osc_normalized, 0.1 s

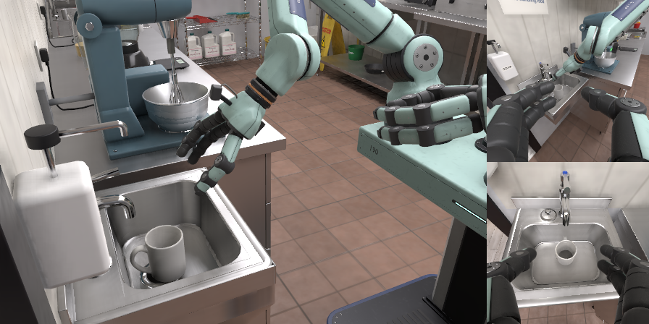R 698 -93 245, 70 -9 -71, -11 -99 1, 110, tips 0 -67 176, 15 66 178, -15 66 178. L 451 156 403, 61 -73 -31, -77 -63 -1, 44, tips 0 34 176, 15 -32 178, -15 -32 178. Camera 884 611 653, -33 -81 -48, -92 39 -3

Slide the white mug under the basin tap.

[0.034, 0.030, -0.036, -0.003, 0.006, -0.102, -0.44, 0.000, 0.000, 0.000, 0.000, 0.000, 0.000, 0.000, 0.000, 0.000, 0.000, 0.000, 0.000, 0.000, 0.000, 0.000, 0.42, 0.000, 0.000, 0.000, 0.000, 0.000, 0.000, 0.000, 0.000, 0.000]
